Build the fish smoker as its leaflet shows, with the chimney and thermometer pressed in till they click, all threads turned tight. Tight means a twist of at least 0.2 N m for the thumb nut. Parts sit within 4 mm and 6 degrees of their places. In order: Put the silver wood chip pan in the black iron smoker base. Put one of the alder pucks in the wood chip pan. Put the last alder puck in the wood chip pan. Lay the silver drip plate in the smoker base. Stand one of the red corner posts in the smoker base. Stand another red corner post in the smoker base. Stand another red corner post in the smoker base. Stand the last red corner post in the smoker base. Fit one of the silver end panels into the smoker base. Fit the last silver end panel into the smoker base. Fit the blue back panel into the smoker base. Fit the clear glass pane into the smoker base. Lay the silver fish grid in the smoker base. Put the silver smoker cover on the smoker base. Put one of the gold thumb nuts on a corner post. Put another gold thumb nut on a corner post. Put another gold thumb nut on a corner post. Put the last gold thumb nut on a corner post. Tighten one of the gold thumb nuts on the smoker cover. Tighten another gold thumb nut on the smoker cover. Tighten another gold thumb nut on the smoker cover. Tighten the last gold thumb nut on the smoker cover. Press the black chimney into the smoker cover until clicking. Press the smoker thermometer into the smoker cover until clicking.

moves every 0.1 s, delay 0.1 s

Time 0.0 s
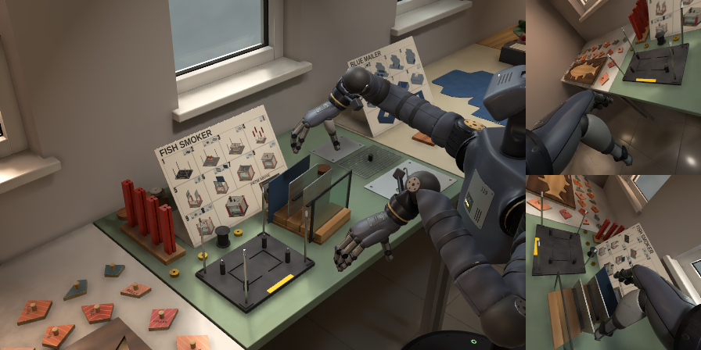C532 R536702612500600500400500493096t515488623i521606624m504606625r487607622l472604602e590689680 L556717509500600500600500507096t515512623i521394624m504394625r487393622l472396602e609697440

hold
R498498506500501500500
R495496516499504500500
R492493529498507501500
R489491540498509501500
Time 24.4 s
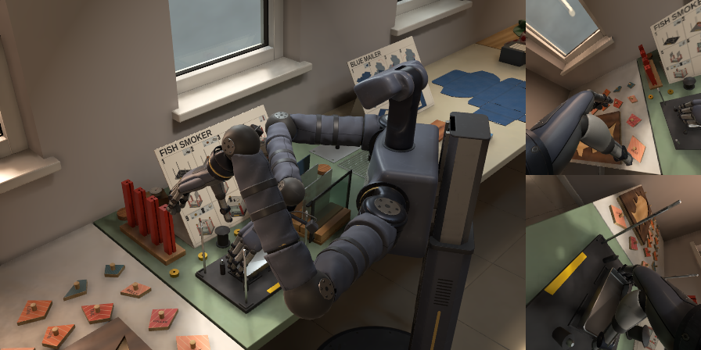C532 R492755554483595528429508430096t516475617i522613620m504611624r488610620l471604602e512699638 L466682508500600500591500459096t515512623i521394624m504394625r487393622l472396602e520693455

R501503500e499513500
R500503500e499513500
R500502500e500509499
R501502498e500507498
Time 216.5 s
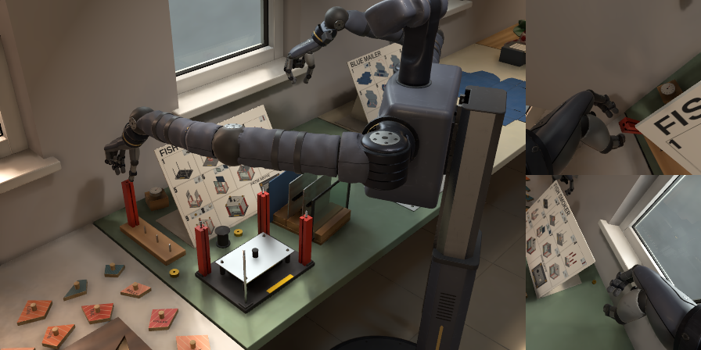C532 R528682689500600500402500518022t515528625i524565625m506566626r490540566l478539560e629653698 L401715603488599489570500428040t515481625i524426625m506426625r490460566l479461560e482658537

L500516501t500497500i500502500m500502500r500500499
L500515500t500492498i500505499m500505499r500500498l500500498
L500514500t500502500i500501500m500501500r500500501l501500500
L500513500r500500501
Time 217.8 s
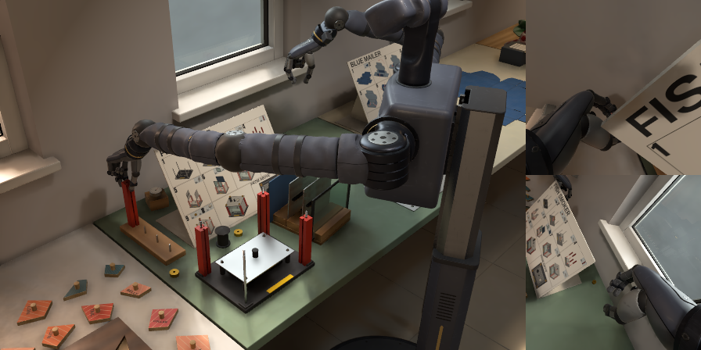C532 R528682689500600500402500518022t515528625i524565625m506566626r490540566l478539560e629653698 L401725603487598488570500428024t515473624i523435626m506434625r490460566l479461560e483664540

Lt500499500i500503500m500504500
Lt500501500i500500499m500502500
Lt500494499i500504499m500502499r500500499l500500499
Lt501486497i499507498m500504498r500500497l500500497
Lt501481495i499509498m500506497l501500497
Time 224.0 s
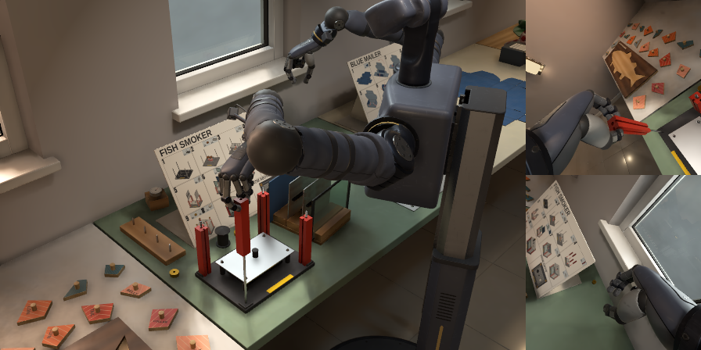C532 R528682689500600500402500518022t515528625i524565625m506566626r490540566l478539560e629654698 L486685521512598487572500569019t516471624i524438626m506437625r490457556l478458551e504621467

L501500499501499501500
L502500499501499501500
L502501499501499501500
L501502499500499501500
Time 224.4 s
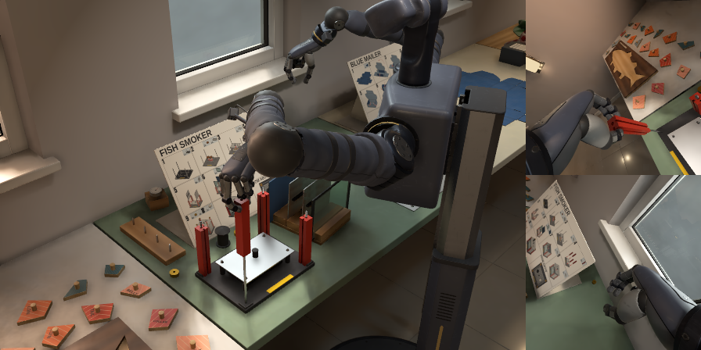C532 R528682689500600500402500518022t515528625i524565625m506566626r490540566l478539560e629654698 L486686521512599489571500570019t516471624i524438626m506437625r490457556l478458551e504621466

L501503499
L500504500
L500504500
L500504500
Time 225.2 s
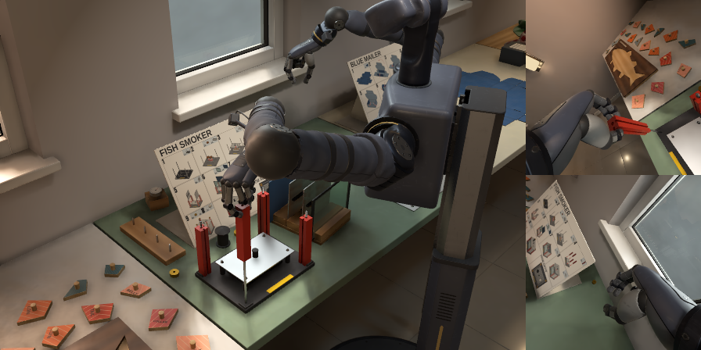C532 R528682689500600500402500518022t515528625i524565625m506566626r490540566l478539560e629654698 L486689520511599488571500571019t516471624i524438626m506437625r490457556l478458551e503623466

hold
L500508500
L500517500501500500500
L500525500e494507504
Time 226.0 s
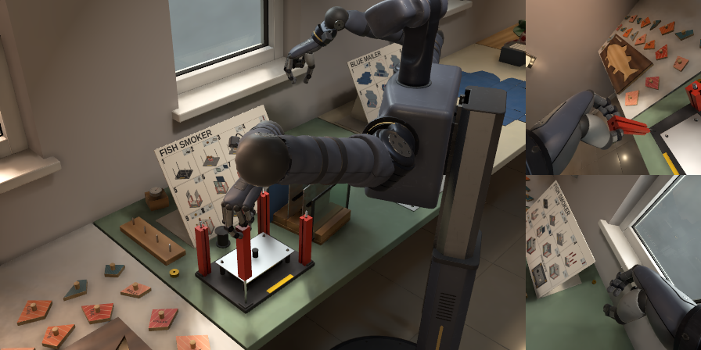C532 R528682689500600500402500518022t515528625i524565625m506566626r490540566l478539560e629654698 L486706520511599490571499571019t516471624i524438626m506437625r490457556l478458551e499628469

L500539500e487523507
L500532500501500500500e491526500
L500523500t501482494i498511497m500507498
L500511500501500501500
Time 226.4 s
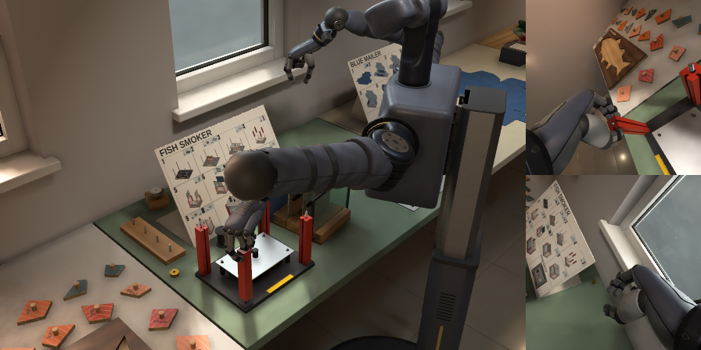C532 R528682689500600500402500518022t515528625i524565625m506566626r490540566l478539560e629654698 L486722520512599491571498571019t516471624i524438626m506437625r490457556l478458551e493637472

L501502501
hold
hold
L500500500
L500502500
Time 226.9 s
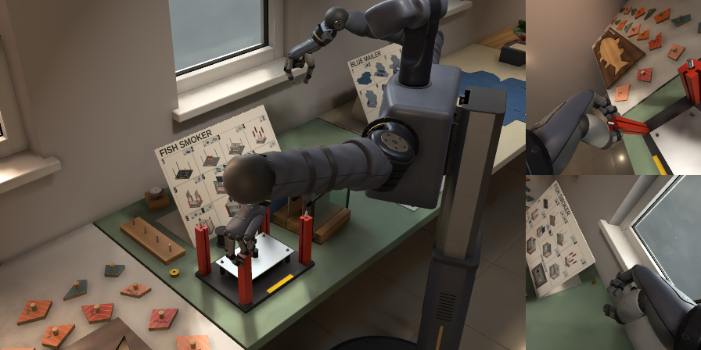C532 R528682689500600500402500518022t515528625i524565625m506566626r490540566l478539560e629654698 L486724520511599491571499571019t515471624i524438626m506437625r490457556l478458551e493639472

L500504500500500499500e499506499
L500504500e499508500
L500503500498501499500e498508501
L500502501e498508503
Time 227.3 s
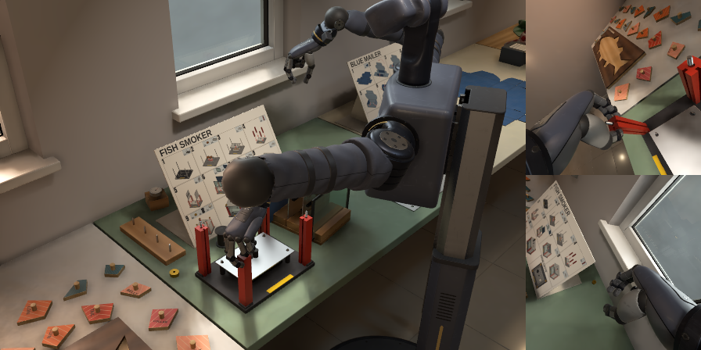C532 R528682689500600500402500518022t515528625i524565625m506566626r490540566l478539560e629653698 L486725520512599491571498571019t515471624i524438626m506437625r490457556l478458551e492641472

L501501501499500500500
R500500500 L500499500501500500500
hold
hold
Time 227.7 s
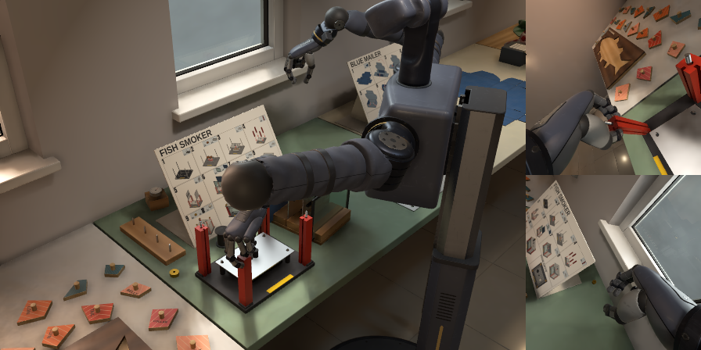C532 R528682689500600500402500518022t515528625i524565625m506566626r490540566l478539560e629654698 L486726520512599489571499570019t515471624i524438626m506437625r490457556l478458551e492643472

hold
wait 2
L500500500t502488497i499507498m500505498
L501500500501499500500t500497500i500502500m500501500
Lt500501500i500499500m500499500
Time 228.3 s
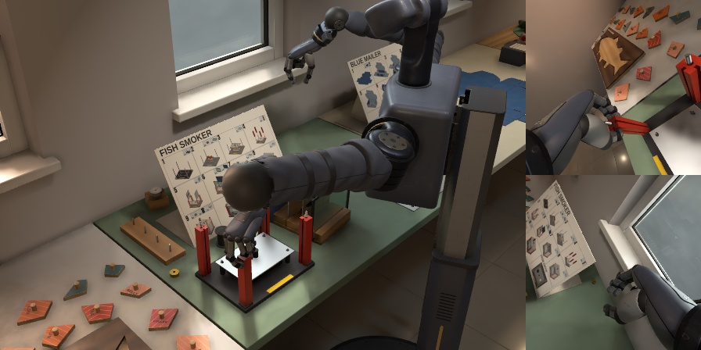C532 R528682689500600500402500518022t515528625i524565625m506566626r490540566l478539560e629654698 L486726520512599490571499570019t515471624i524438626m507437625r490457556l478458551e492643472

Lt500502500i500498500m500498500
Lt500503500i500497500m500497500
L500500500t500505500i500493500m500494500r500501501l500500501
Lt500506500i500491499m500492500r500502504l500501503
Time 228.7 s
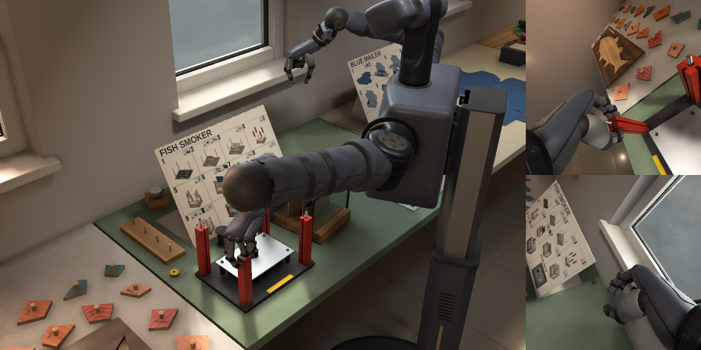C532 R528682689500600500402500518022t515528625i524565625m506566626r490540566l478539560e629654698 L486726520512599490571498571025t515474625i524434626m507434626r490457556l478458551e492643471

Lt500504500i500494499m500495500l501503504
Lr500501506l500501504
Ll500501502
Lr500500502l500500502
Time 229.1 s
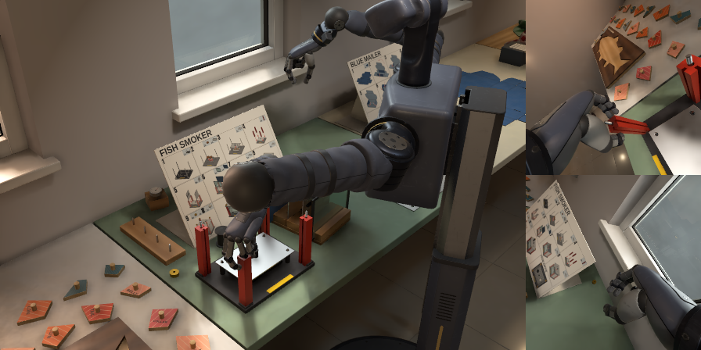C532 R528682689500600500402500518022t515528625i524565625m506566626r490540566l478539560e629654698 L486726520512599490571498571036t515479625i524427625m507428626r490459561l478460555e492643471

Lr500500502
Lr500500502l501500502
hold
L500499500r500500502l501500502
L500497500l500500502
L500493500r500501501
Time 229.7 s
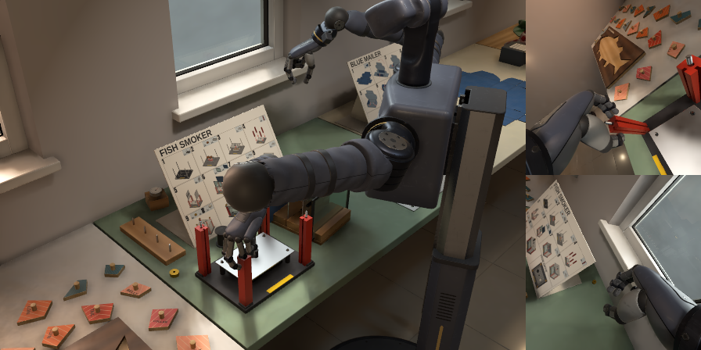C532 R528682689500600500402500518022t515528625i524565625m506566626r490540566l478539560e629654698 L486725520512599490571498571037t515479625i524427625m507428626r490459565l479461558e492643471

L500488500l500500501
L501485500
L501483500e504490497
L500484500
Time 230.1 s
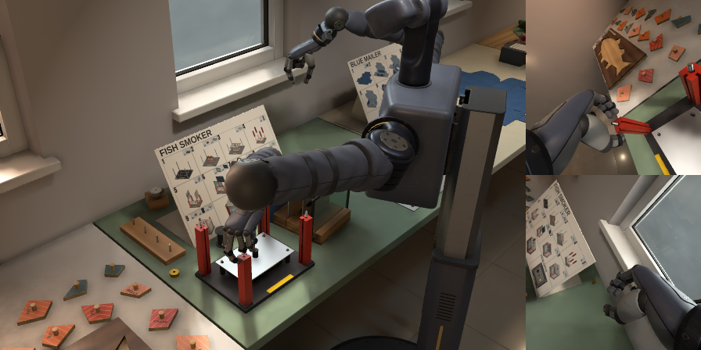C532 R528682689500600500402500518022t515528625i524565625m506566626r490540566l478539560e629654698 L486720520512599490571498571037t515479625i524427625m507428626r490460566l479461559e494641470

L500491500
hold
hold
L499492502500501500500t500498500i500502500m500503500
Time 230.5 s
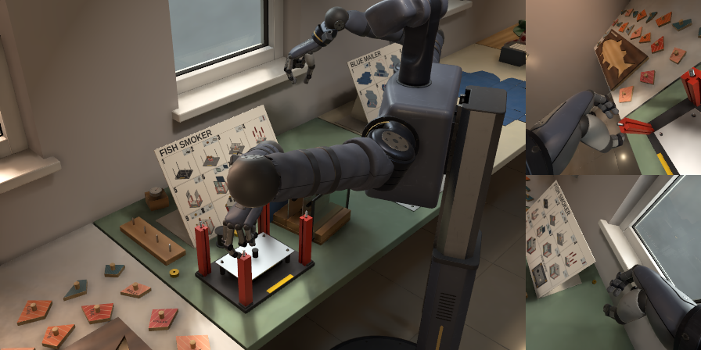C532 R528682689500600500402500518022t515528625i524565625m506566626r490540566l478539560e629653698 L487717520512599490571498571037t515479625i524427625m507428626r490460566l479461559e495639469

L499485506500502500500t501497500i500501500m500502500
L499485517500505500500t501491498i499504499m500504498r500500499l500500499
L499489529500508500500t500498500i500501500m500502500r500500501l501500500
L499494542500512500500t500493499i500504500m500505499r500500499l500500499e482487540
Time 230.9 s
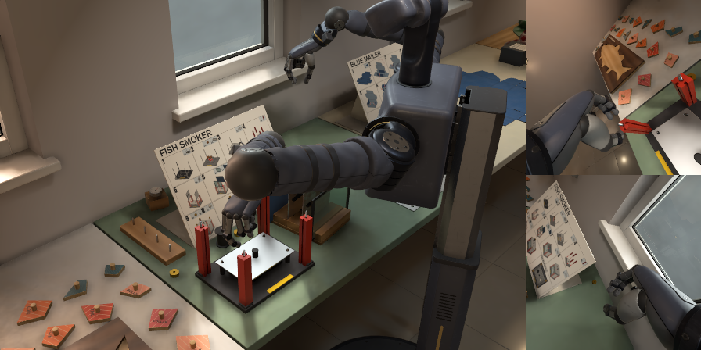C532 R529682688500600500402500518022t515528625i524565625m506566626r490540566l478539560e629653698 L486711526511599490574498567028t515474624i523430625m507431625r490460565l479461559e494636471

L500499553501515500500t500501501i500501501m500501501r500500501l500500501e480489549
L502502559501517500500t500497500i500502500m500502500r500499500e482492557
L505503560501519500500t500503500m500498500r500500501
L511502560502521501500t500502500
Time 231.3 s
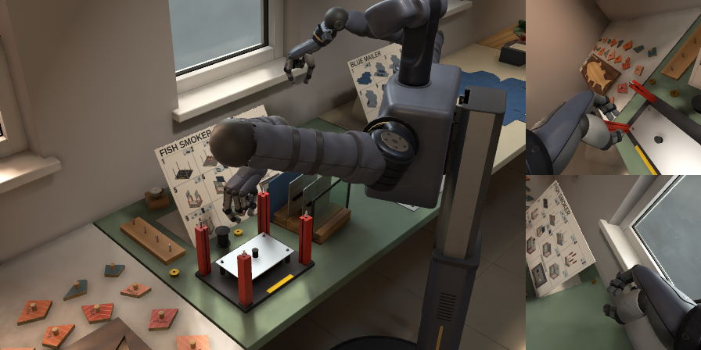C532 R528682689500600500402500518022t515528625i524565625m506566626r490540566l478539560e629654698 L486711549509599488588498548024t515472624i523432625m507434625r490460566l478461560e486632492

L517500559503523502500
L524497556503524502500e499496550
L531494551503525502500e503493546
L538492547504526503500e506493544
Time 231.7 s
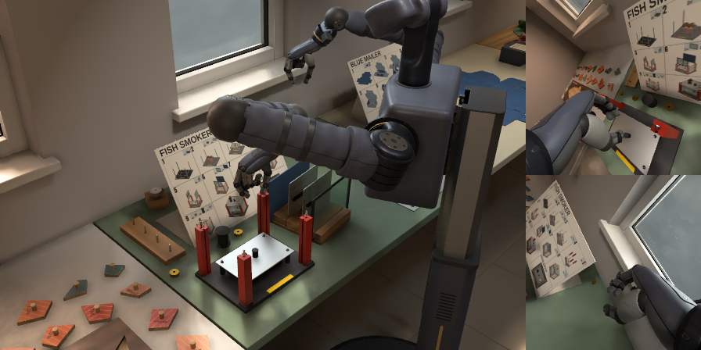C532 R528682689500600500402500518022t515528625i524565625m506566626r490540566l478539560e629654698 L494710574502599489599500515027t515474624i524432625m507432625r490460566l478461560e483631516

L543494544505527503500e507494541
L543499543505528502500e509499540
L541505542505528501500e509505538
L537510540504526499500e508508533
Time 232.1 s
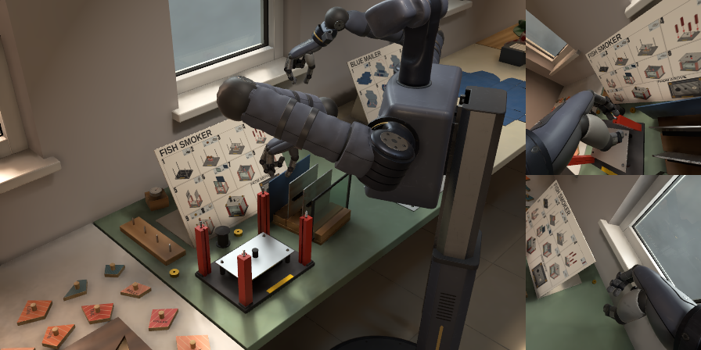C532 R529682689500600500402500518022t515528625i524565625m506566626r490540566l478539560e629654698 L512709594495600496596504474027t515474624i524432625m507432625r490460566l478461560e486629535

L530513537504523499500e508510528
L523514531503519499500e504516520
L518512525502516499500e498526512
L512509518502512499500e497525506
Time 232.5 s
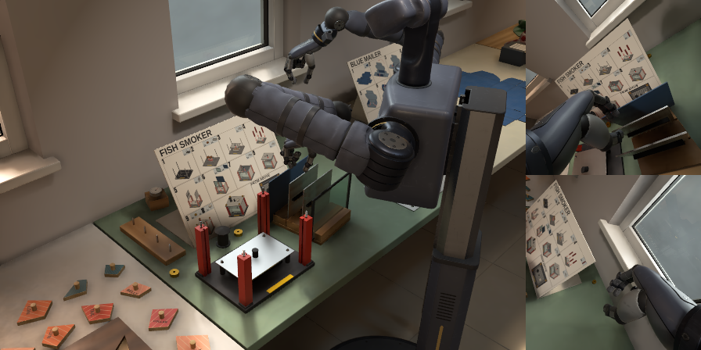C532 R529682689500600500402500518022t515528625i524565625m506566626r490540566l478539560e629654698 L525714609495600501583505444027t515474624i524432625m507432625r490460566l478461560e490634549

L508506511502507500500e496519503
L504503505501503500500
L501501502501501500500
hold
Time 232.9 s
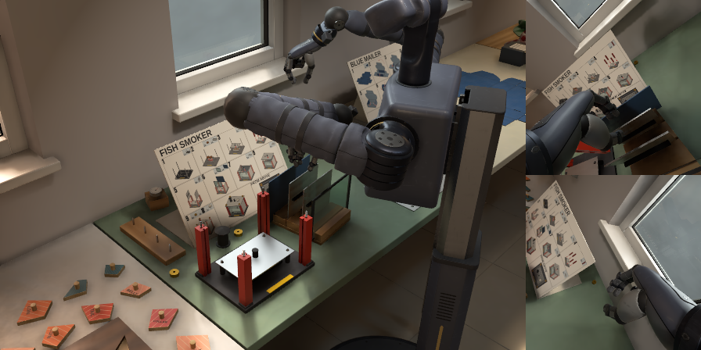C532 R528682689500600500402500518022t515528625i524565625m506566626r490540566l478539560e629653698 L528717614496600503577505437027t515474624i524432625m507432625r490460566l478461560e489642551

hold
hold
hold
L500507501t500497500i500504500m500504500e498513500
L500513502i500501500m500501500r500500499e497526500
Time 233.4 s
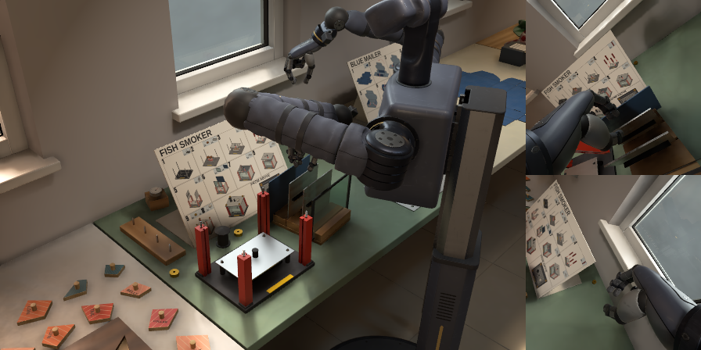C532 R528682689500600500402500518022t515528625i524565625m506566626r490540566l478539560e629653698 L528717614496600504577506437027t515474624i524432625m507432625r490460566l478461560e489642551

L500516502t501492498i500504499m500503499r500500498l500500498e495531498
L499516501t500499500i500501500m500501500r500500499l501500500e496529497
L500516500t500495498i500504499m500504499r500500499l501500499e499521500
L500514499t499502501i500500501m500501501r500500501l500500501e500513500
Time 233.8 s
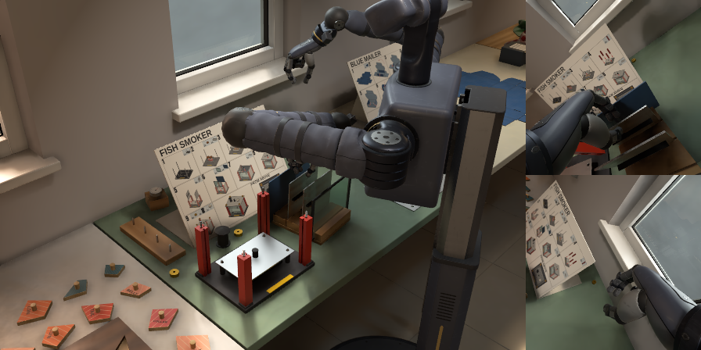C532 R528682689500600500402500518022t515528625i524565625m506566626r490540566l478539560e629653698 L528724615496600504577505437019t516469623i524436625m507435625r490460565l479461559e487654550

L501507500500500500500t500498500i500501500m500501500
Lt500503502i500499501m500499501
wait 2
Lt500496500i500505500m500504500
Lt500493500i500506500m500505500
